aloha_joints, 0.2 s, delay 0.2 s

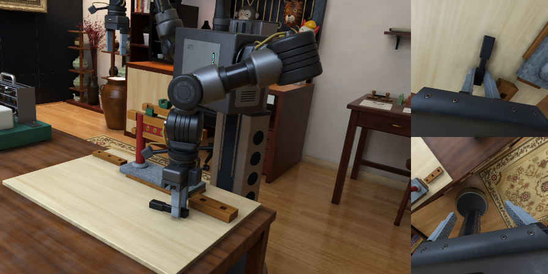R joints 170 22 -143 131 -36 47 -172, 358 -219 1096, 1 0 -100, -1 -100 0, 110. L joints 106 55 -125 104 -67 4 -103, 479 425 788, -1 -1 -100, -87 -50 1, 21. Torso joints 626. Camera 922 1043 1209, -60 -74 -30, -79 61 9
[1.856, 0.956, -2.180, 1.819, -1.169, 0.078, -1.791, 0.19, 2.959, 0.383, -2.498, 2.285, -0.636, 0.824, -3.009, 1.00, 0.626]

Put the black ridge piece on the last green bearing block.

[1.872, 0.960, -2.174, 1.826, -1.185, 0.087, -1.766, 0.00, 2.959, 0.383, -2.498, 2.286, -0.636, 0.824, -3.008, 1.00, 0.627]
